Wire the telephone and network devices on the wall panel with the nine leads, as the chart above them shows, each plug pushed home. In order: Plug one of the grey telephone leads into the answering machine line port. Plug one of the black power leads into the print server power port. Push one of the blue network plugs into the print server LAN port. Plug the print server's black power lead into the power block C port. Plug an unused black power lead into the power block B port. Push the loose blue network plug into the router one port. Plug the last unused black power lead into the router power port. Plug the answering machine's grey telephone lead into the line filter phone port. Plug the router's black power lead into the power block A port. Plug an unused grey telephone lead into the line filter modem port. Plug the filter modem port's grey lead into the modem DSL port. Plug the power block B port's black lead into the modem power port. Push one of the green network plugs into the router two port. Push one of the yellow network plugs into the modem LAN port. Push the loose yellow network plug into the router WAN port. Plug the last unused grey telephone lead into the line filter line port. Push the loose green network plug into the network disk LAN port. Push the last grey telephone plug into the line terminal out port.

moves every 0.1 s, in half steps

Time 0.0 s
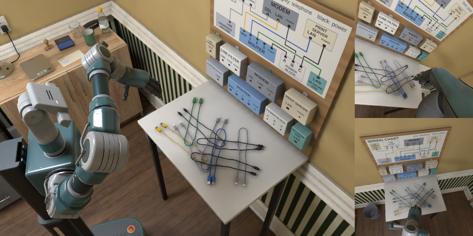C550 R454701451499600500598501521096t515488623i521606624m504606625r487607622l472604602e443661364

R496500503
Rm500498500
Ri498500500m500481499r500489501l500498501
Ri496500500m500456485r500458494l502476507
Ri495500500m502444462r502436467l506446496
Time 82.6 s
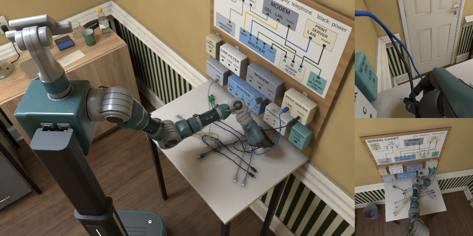C550 R579792456569572496497497400000t515537625i516558626m506545563r490541557l479541552e468765455

R487432490502466501500
R486442491502466501500t501514495i503486495r500502499
R487446494502466501500t501517494i503484494e486516460
R482450491502466501500t501519493i503482493
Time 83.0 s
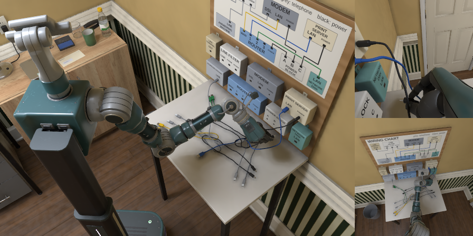C550 R576778455566573516524498403000t515537625i517557626m506545563r490543556l478542551e463770448

R474456490502464501500t502521493i503480492
R480484495500464500500t502523491i504478490
R497518505499464502500t502524490i503476489
R517542515501468503500
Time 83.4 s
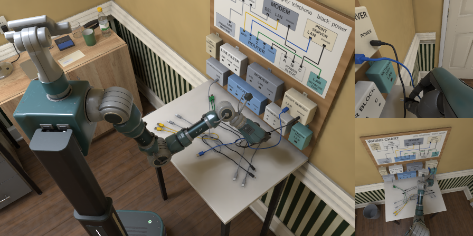C550 R574777456559574532548499412000t515537625i516557626m506545563r490543556l478542551e459772438

R528544520502474501500
R532532522502484501500i504477490
R530520521500492500500
R525510518t502523491
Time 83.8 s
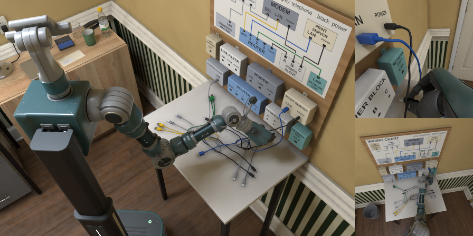C550 R580784460555574538557500418000t515538625i518557626m506545563r490543556l478542551e462771436

R518504513t501516494i501483493e524490505
R510500507t501512496i500488496
hold
hold
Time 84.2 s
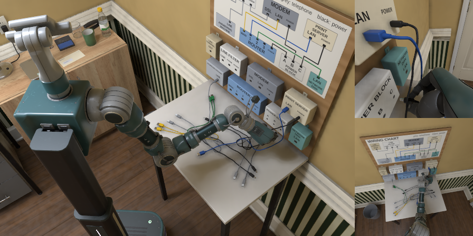C550 R583784462555574538557500418000t515537625i516558626m506545563r490543556l478542551e465770437

hold
hold
hold
hold
hold
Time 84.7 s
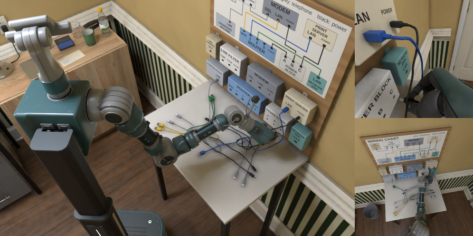C550 R583784462555574538557500418000t515537625i516558626m506545563r490543556l478542551e465770437

hold
R501496503497508507500
R505494509492514512500
R506492510489518515500t501513496i502486495
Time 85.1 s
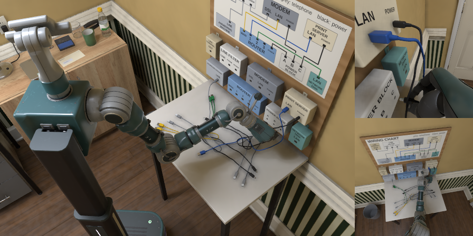C550 R583784463554577534553500415000t515537625i516558626m506545563r490543556l478542551e468769440

R506494510489518515500t501512496i501487495
R507494508493512510500t501513496i502486495
R508496506t501513496i502488496
R505500503
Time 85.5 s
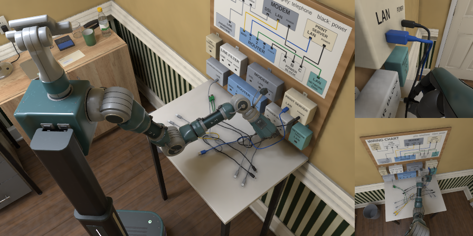C550 R585784465551583525545499411000t515537625i516558626m506545563r490543556l478542551e473766446

R505498504
R503498504
R503498504
Ri501486495
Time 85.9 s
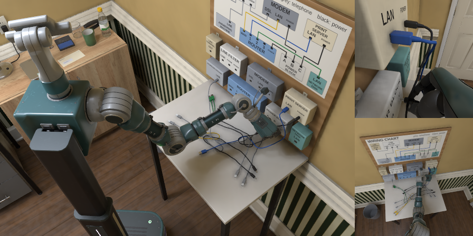C550 R586784465551583525545499411000t514537625i516558626m506545563r490543556l478542551e474765447

Rt502516495i502484494
Rt502518494i503482493
Rt503520493i504480492
Rt503522492i504478491
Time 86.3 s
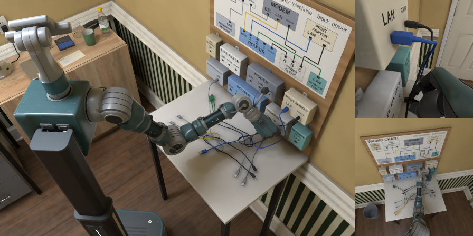C550 R586784465551583525545499411000t514538625i517558626m506545563r490543556l478542551e474765447

Rt503523490i503476489
hold
hold
hold
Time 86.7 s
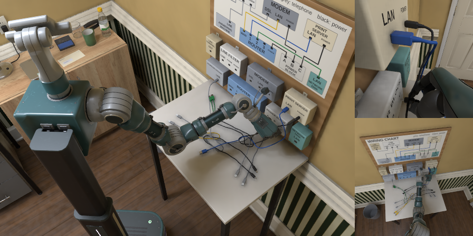C550 R587784465551583525545499411000t514538624i518558626m506545563r490543556l478542551e474765447

hold
R496498503
hold
R498498504
hold
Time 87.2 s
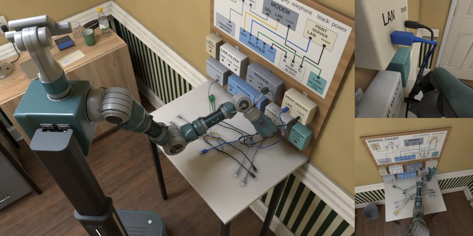C550 R586784466551583525545499411000t514538624i518558626m506545563r490543556l478542551e474765447

hold
hold
R495500502505498489500
R494502499512498479500
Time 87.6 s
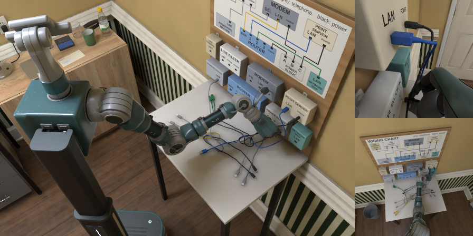C550 R587783466551582525545499411000t514538624i518558626m506545563r490543556l478542551e473765446

R492504498515500474500
R494504499515500474500
R494504499513500473500
R496502500513498473500
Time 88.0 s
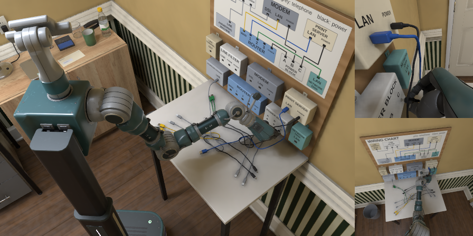C550 R586784465564570532545499411000t514538624i518558626m506545563r490543556l478542551e466769443

R496502500513498473500
R496502500514498476500e479510483
R495500502510500483500
hold
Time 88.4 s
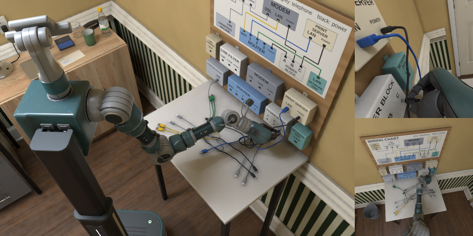C550 R586785465575554538546500411000t513539624i518558626m506545563r490543556l478542551e461772441

hold
hold
R499494502t505528487i504470485
R500494504t505530486i504468484
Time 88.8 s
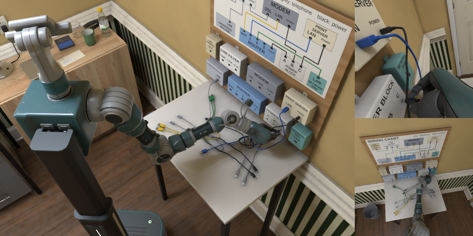C550 R586785466576553538545500411000t513539624i517558626m506545563r490543556l478542551e460772441

R502494505
R502494505
hold
hold
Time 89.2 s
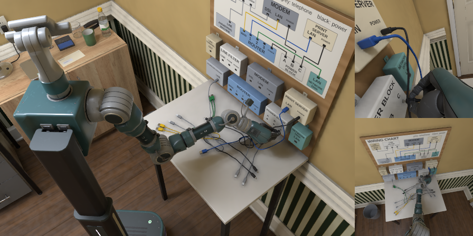C550 R586784466576553538545500411000t512539624i516558626m506545563r490543556l478542551e461771441

hold
hold
hold
hold
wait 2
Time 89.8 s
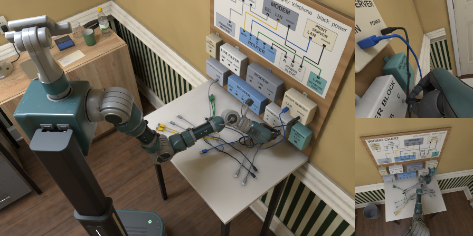C550 R586784466576553538545500411000t511539624i516558626m506545563r490543556l478542551e461771441

R499496506
hold
hold
hold
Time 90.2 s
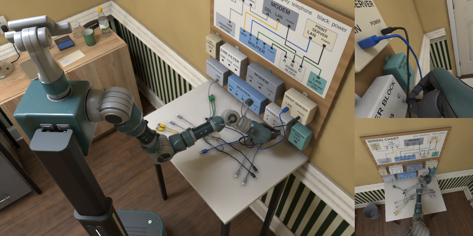C550 R586784466576553538545499411000t511539624i516558626m506545563r490543556l478542551e461771441

hold
hold
hold
hold
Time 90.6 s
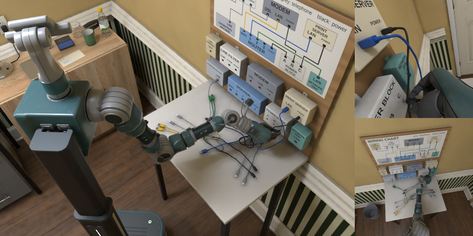C550 R586784466576553538545499411000t511539624i516558626m506545563r490543556l478542551e461771441

R502494510
R503494512
R503494512
hold
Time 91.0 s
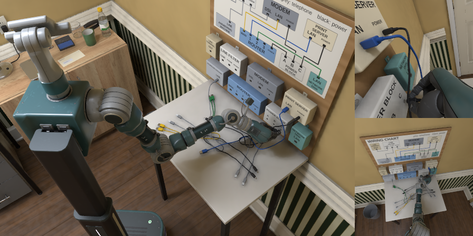C550 R587784466576553538545499411000t510540624i516558626m506545563r490543556l478542551e462771442

hold
hold
hold
R503496512
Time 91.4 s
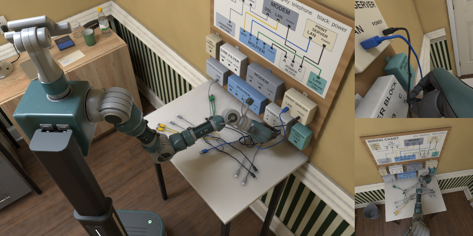C550 R587784466576553538545499411000t510540624i516558626m506545563r490543556l478542551e462771442

R504496515
hold
hold
hold
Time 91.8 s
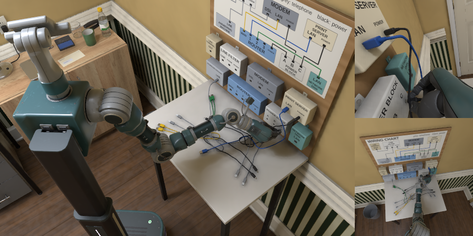C550 R587783467576553538545499411000t509541623i516558626m506545563r490543556l478542551e462771443

hold
hold
hold
hold
hold
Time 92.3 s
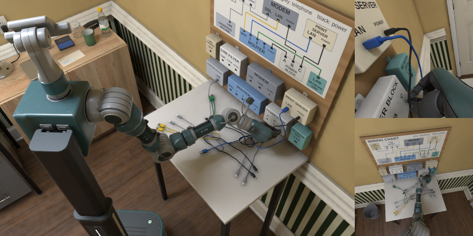C550 R587783467576553538545499411000t509541623i516558626m506545563r490543556l478542551e462771443

hold
hold
hold
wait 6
R503500517t510532484i507464480
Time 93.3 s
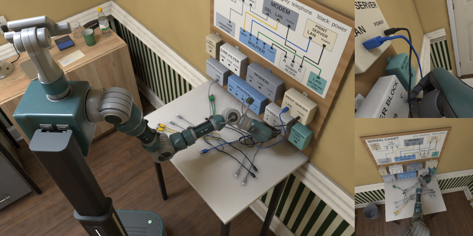C550 R587783467576553537545499411000t509541623i516558626m506545563r490543556l478542551e462771443

R504502520t510534482i507462478
Rt511534482i508461478
Rt512534482
Ri508461477
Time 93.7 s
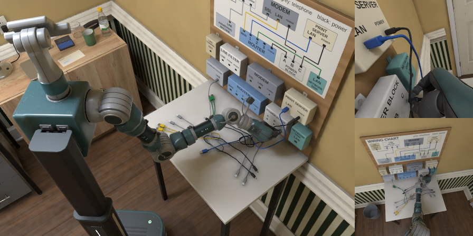C550 R587783467576553537544499410000t507542623i516559626m506545563r490543556l478542551e463771443

hold
hold
hold
hold
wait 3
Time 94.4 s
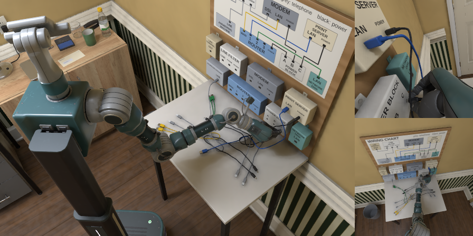C550 R587783467576553537544499410000t507542623i516559626m506545563r490543556l478542551e463771443

hold
hold
hold
hold
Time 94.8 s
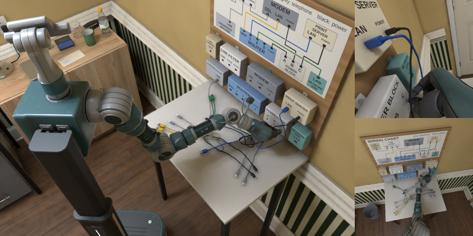C550 R587783467576553537544499410000t507542623i516559626m506545563r490543556l478542551e463771443

hold
hold
hold
R502504519
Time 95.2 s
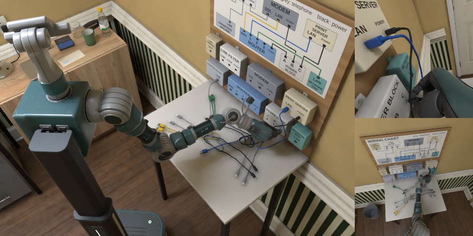C550 R587783467576553537544499410000t507542623i516559626m506545563r490543556l478542551e463771443

R504504520
hold
R502504519
hold
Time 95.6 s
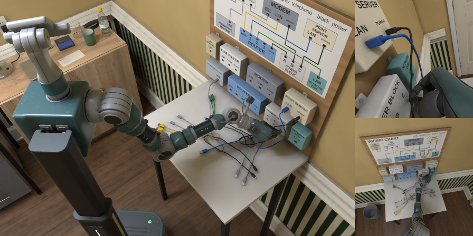C550 R588783468576553537544499410000t506543622i516560626m506545563r490543556l478542551e463770444

hold
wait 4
R503504517500496500500
hold
hold
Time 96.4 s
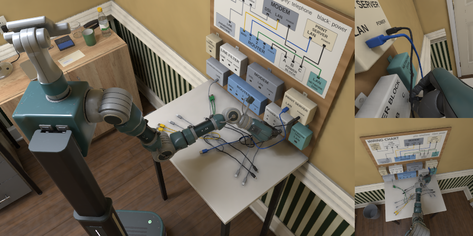C550 R588783468576553537544499410000t506544622i516560627m506545563r490543556l478542551e463770444

hold
hold
hold
hold
hold
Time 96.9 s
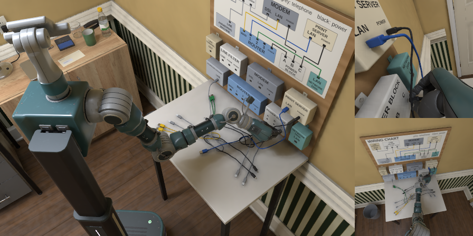C550 R588783468576553537544499410000t506544622i516560627m506545563r490543556l478542551e463770444

R502506519
R503506521
hold
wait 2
R498504508t513527486i507462480
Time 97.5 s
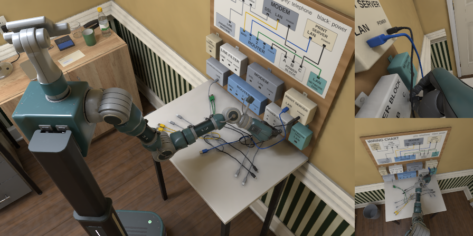C550 R588783468576553537544499410000t505545621i516561627m506545563r490543556l478542551e463770444

R496500498t513525488i507463482
R496500498t512517493i505472488m500500502r500499502l500499501
Rt510501499i501488495m500499504r500499503l501498505
Rt509490502i500501499m500499509r500498508
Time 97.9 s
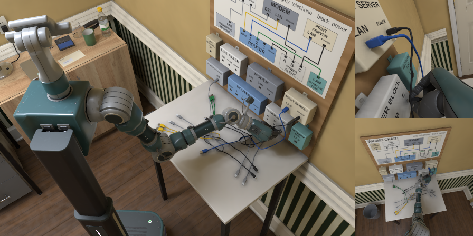C550 R588783468576553538545499411000t507541623i515559626m506544565r490542558l478541553e462771443

Rt509489502i500503499m500499506r500499505l501498507
Rt507491501i500504499
Rt503493501m500500502r500500502l500500502
Rm500500502r500500502l500500501
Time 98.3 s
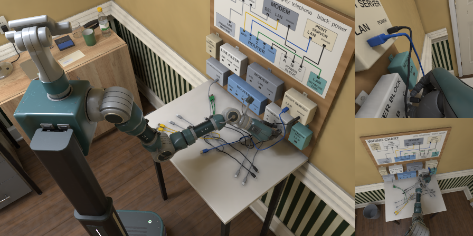C550 R587784468576553538546499411007t516531624i516563625m506543571r490541563l479539559e462771443

R496500498t501496501m500500502r500500502
R495502496i500499501m500500502r500500502
R495504491t500498501
R494504489t499500500
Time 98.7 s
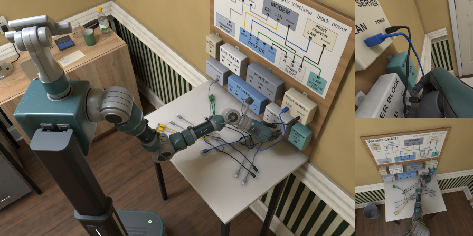C550 R587784468576553538546499411010t517528625i516563626m506543573r490540566l479539559e462771442

R494504489
R494504489t499502500
R494502489t499502500
hold
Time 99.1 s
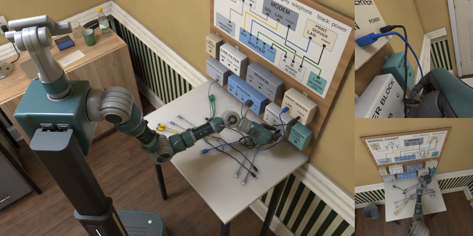C550 R586785465576553538546499411008t516530625i516562626m506543574r490540566l479539559e461772441

hold
hold
Rt499507500i500494500
hold
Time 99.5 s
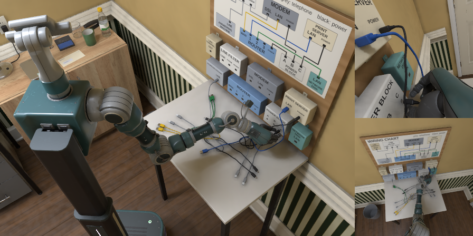C550 R586785465576553538546499411006t515531625i516561626m506543574r490540566l479539559e460772441

Rt500502500i500494500
Rt501500499i501494500
Rt501510497i501493498
Rt502520494i503485494m500500498r500500498l500501498
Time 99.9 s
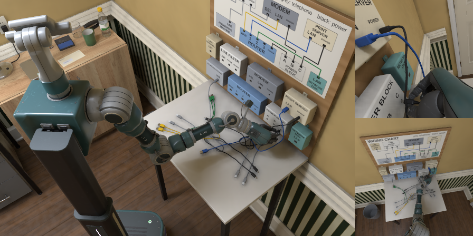C550 R586785465576553538546499411002t514532625i516556627m506543574r490540566l479539559e460772441

Rt502523493i503483492m500500497r500500497l501500497
Rt502515496i502489496m500500497
Rm500500497r500500497l501501497
R499498497t502515495i502487495m500500497r500500497l501500497
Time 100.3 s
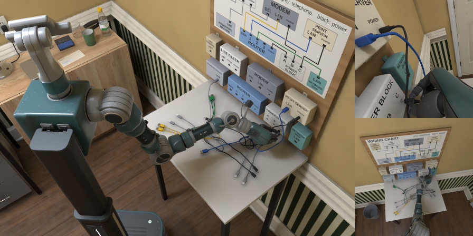C550 R586785465576553538546499411000t514536625i516557626m506543571r490540563l479539557e460772441

Rm500500497
Ri502486495m500500497r500500497l500500498
Rt503515495m500500497l500500498
Ri503485494m500500497r500501497
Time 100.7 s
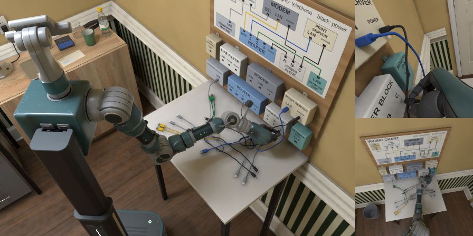C550 R586785465576553538546499411000t513536624i516557626m506544567r490540559l479540553e460772441

Rt503517495i503483494m500500497l500501498
Ri503483493
Rt504519493i503481492m500501498r499501499
Rt504521492i504478491r499501499l500501499
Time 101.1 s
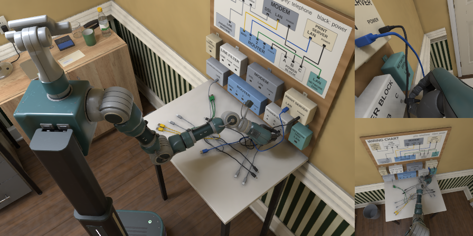C550 R586785465576553538546499411000t513537625i516557626m507544564r491541557l479540552e460772441

Rt504523491i503477490m500501499
Rt505525490i505476489r500501499
Rl500501500
Ri503475489r500501499
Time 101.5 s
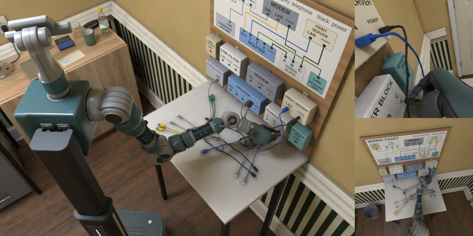C550 R586785465576553538546499411000t513537624i516557626m507545563r490542556l478541551e460772441

Rt505524490
hold
Rt505528488i505472486
R497494501t506533484i506467482
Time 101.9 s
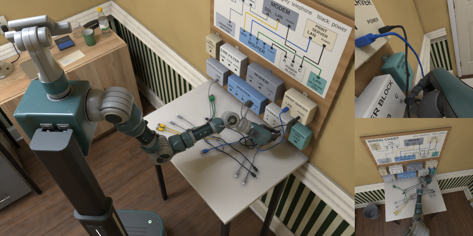C550 R586785465576553538546499411000t513538624i517557626m507545563r490543556l478542551e460772441

R496490503i506466481e506498496
Rt507534483
R499494502
hold
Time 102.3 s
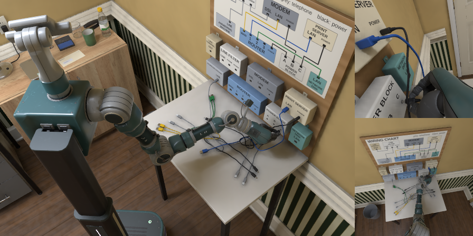C550 R586784465576553538546499411000t512538624i516557626m507545563r490543556l478542551e461772440

hold
hold
hold
hold
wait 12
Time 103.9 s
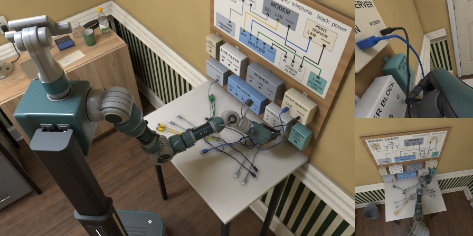C550 R586784465576553538546499411000t512538624i516557626m507545563r490543556l478542551e461771440

R501496507
R503496512
R503496512
hold
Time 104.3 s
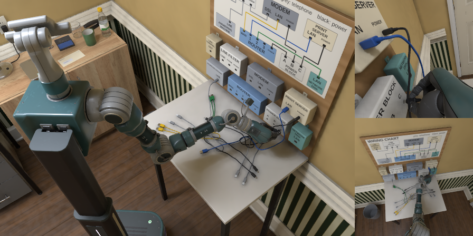C550 R587784466576553538545499411000t511539624i516557626m507545563r490543556l478542551e462771441

hold
hold
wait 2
R501500512
R504500515
